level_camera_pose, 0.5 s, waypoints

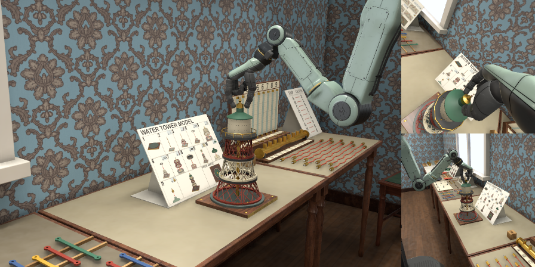R 140 221 1471, 0 100 0, -93 0 37, 14, tips 13 32 149, 28 78 150, 8 54 84, -14 50 75. Base. Camera 1348, 0 22 98, 100 -1 0
R535555618500600500407500537014t500500500i500500500m500500500r500500500 B500500500

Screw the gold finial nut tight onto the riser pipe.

R535555618500600500407500537000t499519499i503481497m500500499
